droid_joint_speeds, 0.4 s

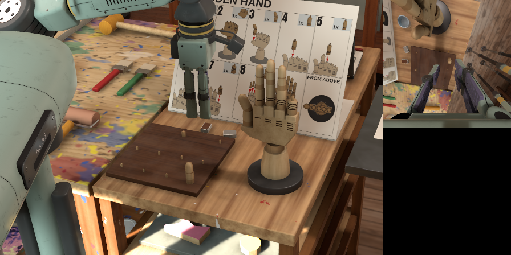R joints -9 115 67 105 59 103 -7, 483 -326 196, 1 0 -100, -99 15 -1, 34. Torso joints 616. Base. Camera -573 -428 799, 84 10 -53, 8 -100 -6

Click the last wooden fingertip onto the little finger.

[-0.24, -0.25, 0.19, 0.53, 0.23, -0.28, -0.10, 0.72, 0.000, 0.000, 0.000, 0.000]
